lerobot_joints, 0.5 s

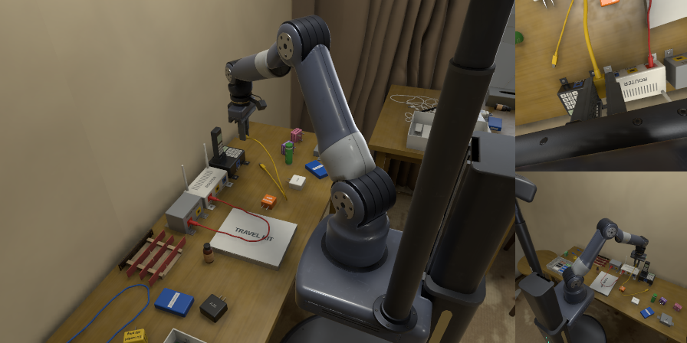R joints 32 43 71 0 67 -33, 501 -280 242, 0 0 -100, -1 100 0, 14. Torso joints 565. Base. Camera -10 667 894, 35 -72 -60, -91 -41 -4
{"j1.pos": 32.3, "j2.pos": 42.8, "j3.pos": 70.6, "j4.pos": -0.2, "j5.pos": 66.5, "j6.pos": -33.0, "grip.pos": 12, "t1.pos": 564.6, "forward.pos": 0.0, "left.pos": 0.0, "turn_left.pos": 0.0}

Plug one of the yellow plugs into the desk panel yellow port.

{"j1.pos": 21.8, "j2.pos": 48.1, "j3.pos": 78.1, "j4.pos": -0.2, "j5.pos": 53.9, "j6.pos": -21.8, "grip.pos": 0, "t1.pos": 564.6, "forward.pos": 0.2, "left.pos": 0.0, "turn_left.pos": 0.0}
